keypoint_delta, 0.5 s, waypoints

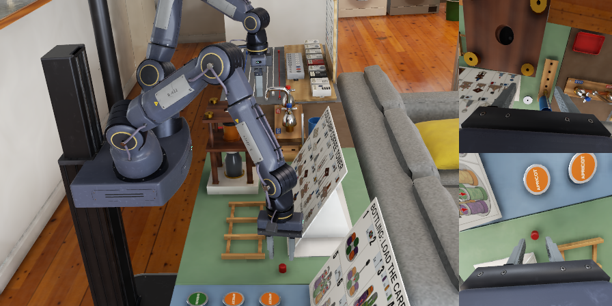R 73 878 1098, 0 100 0, -98 0 21, 41. L 53 624 1649, -1 100 0, 0 0 100, 80. Base. Camera 933, -3 46 89, 100 7 0

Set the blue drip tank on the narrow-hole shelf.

R500500500 L664602559473501494530500502 B500500500
